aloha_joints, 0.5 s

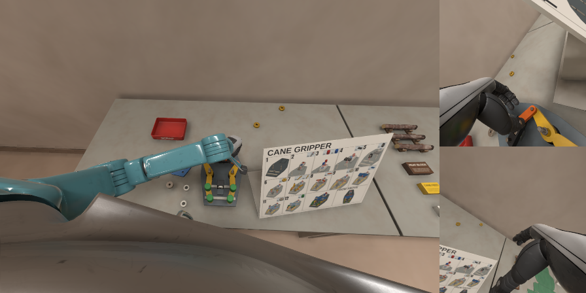R joints 94 70 -44 112 82 -104 36, 426 -363 1297, 0 0 -100, 100 0 0, 96, tips 15 -12 123, 21 106 124, 4 106 125. L joints 30 21 -59 109 5 -80 52, 422 51 875, 0 0 -100, -98 19 0, 28, tips 15 -26 124, 24 -68 125, 7 -68 126. Torso joints 384. Base. Head 15 57. Camera 111 18 1426, 52 14 -84, 26 -97 0
[0.531, 0.371, -1.034, 1.910, 0.086, -1.403, 0.914, 0.29, 0.015, -0.026, 0.124, 0.024, -0.068, 0.125, 0.007, -0.068, 0.126, 1.632, 1.215, -0.775, 1.955, 1.433, -1.807, 0.636, 1.00, 0.015, -0.012, 0.123, 0.021, 0.106, 0.124, 0.004, 0.106, 0.125, 0.384, 0.000, 0.000, 0.000, 0.264, 1.001]

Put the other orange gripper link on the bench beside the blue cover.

[0.492, 0.368, -1.046, 1.825, 0.042, -1.306, 0.931, 0.28, 0.015, -0.025, 0.124, 0.024, -0.068, 0.125, 0.007, -0.068, 0.125, 1.633, 1.215, -0.775, 1.955, 1.433, -1.807, 0.636, 1.00, 0.015, -0.012, 0.123, 0.021, 0.106, 0.124, 0.004, 0.106, 0.125, 0.383, 0.000, 0.000, 0.000, 0.262, 1.000]
